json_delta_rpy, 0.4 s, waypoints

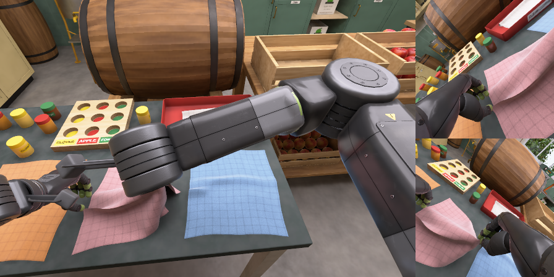R 368 89 132, 0 3 -100, 100 7 0, 0, tips 13 43 122, 23 51 126, 5 46 125, -13 47 122, -28 49 109. L 369 295 39, 0 -2 -100, -100 2 0, 20, tips 15 -30 125, 21 -65 125, 4 -65 126, -13 -65 122, -28 -68 109. Base. Head -3 42. Camera 114 -2 519, 69 -4 -73, -5 -100 1

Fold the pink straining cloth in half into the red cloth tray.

{"right": {"position": {"x": 0.1, "y": -0.1, "z": 0.0}, "thumb": {"thumb_x": 5.2, "thumb_y": 24.5, "thumb_z": -13.1}, "index": {"index_x": -4.2, "index_y": -20.2, "index_z": -9.8}, "middle": {"middle_x": 0.1, "middle_y": -7.2, "middle_z": -4.4}, "ring": {"ring_x": 0.0, "ring_y": 0.3, "ring_z": -0.4}, "little": {"little_x": 0.1, "little_y": 0.8, "little_z": 0.0}}, "left": {"position": {"x": 11.2, "y": -6.4, "z": -4.2}, "grip": 0.22, "thumb": {"thumb_x": 0.1, "thumb_y": 0.5, "thumb_z": 0.1}, "index": {"index_x": 0.0, "index_y": -0.2, "index_z": 0.1}, "middle": {"middle_x": 0.0, "middle_y": -0.6, "middle_z": -0.1}, "ring": {"ring_x": 0.0, "ring_y": 0.1, "ring_z": 0.0}, "little": {"little_x": 0.1, "little_y": 0.2, "little_z": 0.0}}, "base": {"forward": -0.1, "left": 0.1, "turn_left": 0.0}}
